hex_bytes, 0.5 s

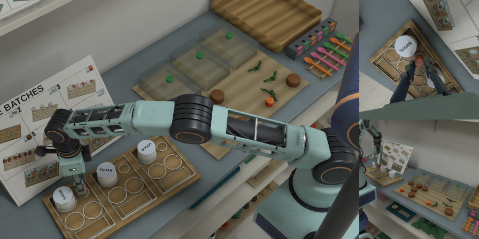R -293 1176 682, 0 100 -1, -21 1 98, 27. Base. Camera 1251, 0 79 62, 100 0 0

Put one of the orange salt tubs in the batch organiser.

7FA8118D67F37FA800D5D800800800
